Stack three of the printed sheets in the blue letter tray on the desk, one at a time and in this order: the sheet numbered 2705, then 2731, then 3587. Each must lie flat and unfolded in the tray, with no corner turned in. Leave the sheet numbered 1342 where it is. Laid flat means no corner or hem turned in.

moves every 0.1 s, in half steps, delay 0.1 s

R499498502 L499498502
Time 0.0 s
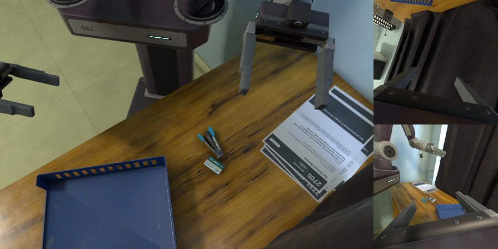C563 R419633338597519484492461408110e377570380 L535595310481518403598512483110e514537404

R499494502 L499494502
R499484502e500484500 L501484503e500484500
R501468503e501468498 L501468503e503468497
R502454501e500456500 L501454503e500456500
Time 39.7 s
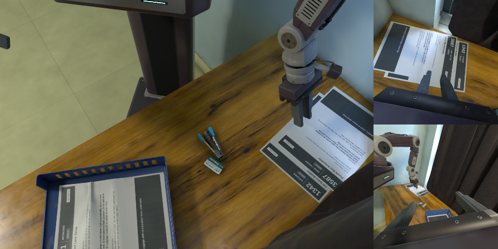C563 R409597336593524473487453413110e376535387 L579683347528591468426500433027e559555367

L513560513
L504544506
L501528504
L499514502
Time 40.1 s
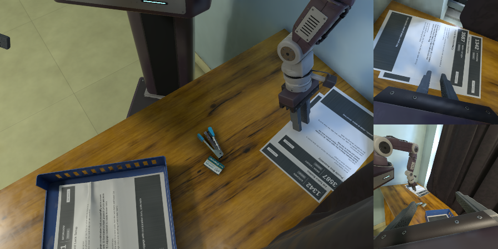C563 R409597336593524473487453413110e376535387 L581694349528591469426500432027e564569369

hold
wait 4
L497498501
hold
hold
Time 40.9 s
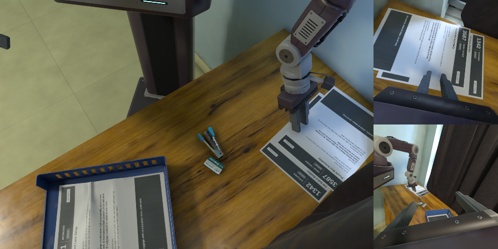C563 R409597336593524473487453413110e376535387 L581696349529591469426500432027e564571368

hold
L499500502500500500496
L499506502
hold
hold
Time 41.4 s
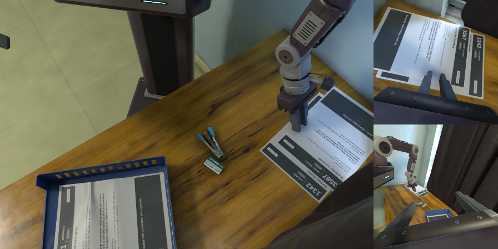C563 R409597336593524473487453413110e376535387 L581697349529591469426500432022e564571368

hold
hold
L497500501
hold
L499500502
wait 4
L499502502
hold
hold
hold
L499502502500500500495
hold
hold
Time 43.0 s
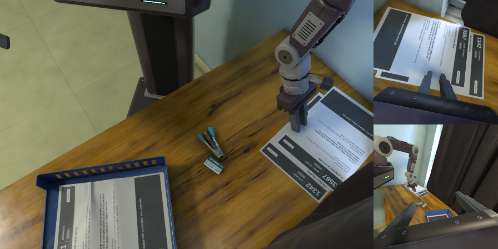C563 R409597336593524473487453413110e376535387 L581697349529590469426500432023e565572368

L500502500500500500495
hold
L500502500500500500496
hold
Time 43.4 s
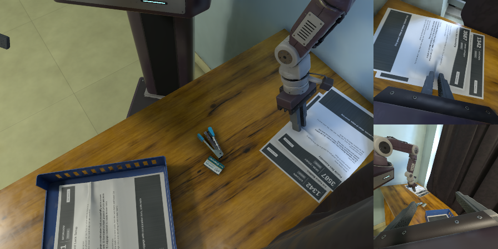C563 R409597336593524473487453413110e376535387 L581697349529590468426500432014e565572368

L501502503500500500497
hold
L499502502500500500497
hold
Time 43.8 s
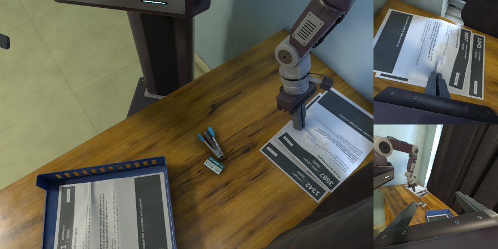C563 R409597336593524473487453413110e376535387 L581697349529590468426500432004e565572368

hold
hold
hold
L500482500500500500504
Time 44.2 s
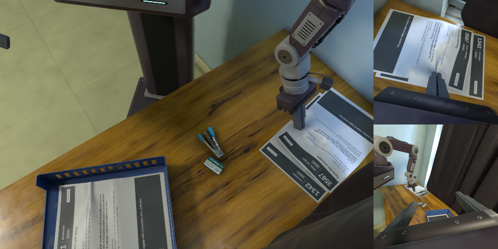C563 R409597336593524473487453413110e376535387 L581697349529590468426500432002e565572368

L498462499
L495438496
L490424492500502500500
L475412481500506500500
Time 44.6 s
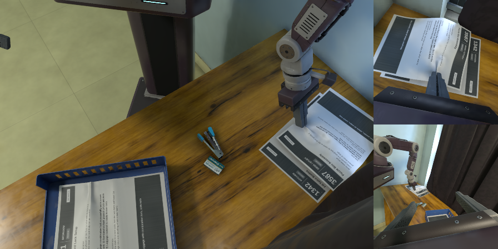C563 R409597336593524473487453413110e376535387 L581692349529590469427500432002e563565368

L459408470500508500500
L449408462500510500500
L444408458499510502500
L442408458499510502500
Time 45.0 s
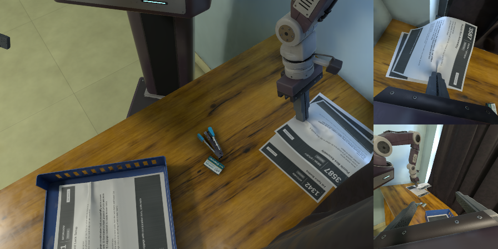C563 R409597336593524473487453413110e376535387 L573672343528590467423501436002e553547367

L442408458499512502500
L443410456499512502500
L442412458499510502500
L434420457500512500500
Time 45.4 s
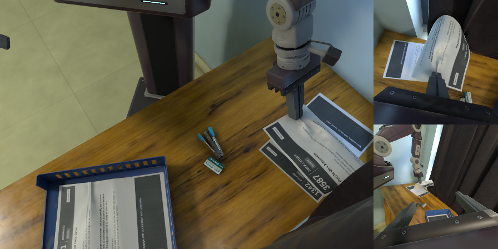C563 R409597336593523473487453413110e376535387 L561653334525591466419500442002e537529369

L421432459500514500500
L403456462499516502500
L392478464499516502500
L387492467499516502500
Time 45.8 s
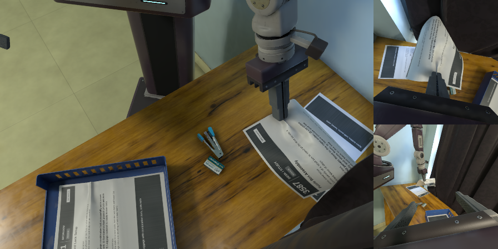C563 R409597336593524473487453413110e376535387 L548640327523590464415501448002e521519374

L385494466499518502500
L384492468499518502500
L388492469497516501500
L399492473497514501500
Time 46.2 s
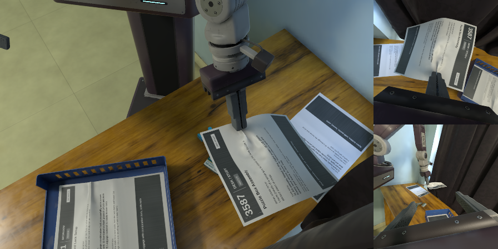C563 R409597336593524473487453413110e376535387 L525639321519591462409501458002e509519372

L417494477499514502500
L437496481499512504500
L454496487499508502500
L475496494
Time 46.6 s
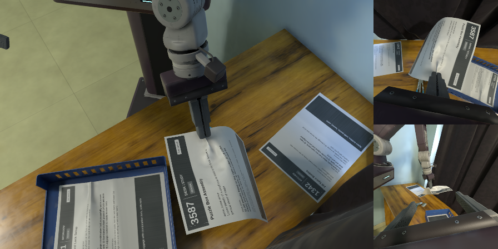C563 R409597336593523473487453413110e376535387 L505638315515590460406501467002e500520371

hold
hold
hold
hold
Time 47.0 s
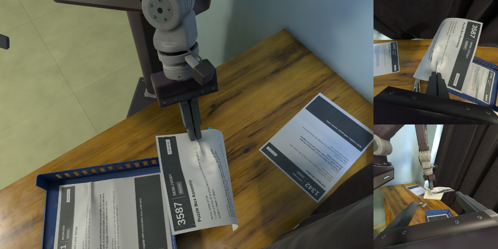C563 R409597336593523473487453413110e376535387 L501638314514590460405501469002e498520371

hold
hold
L504500501
hold
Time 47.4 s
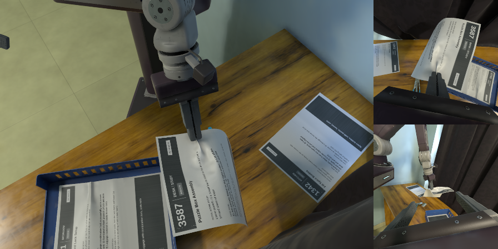C563 R409597336593523473487453413110e376535387 L501638314514590459405500469002e498520371

hold
hold
hold
hold
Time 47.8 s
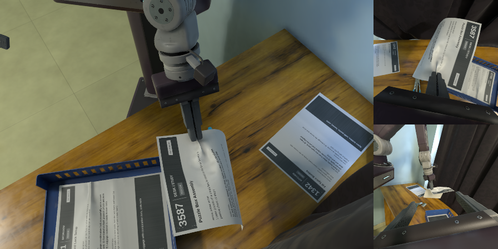C563 R409597336593523473487453413110e376535387 L502638314514590459405500468002e499520371

hold
hold
hold
hold
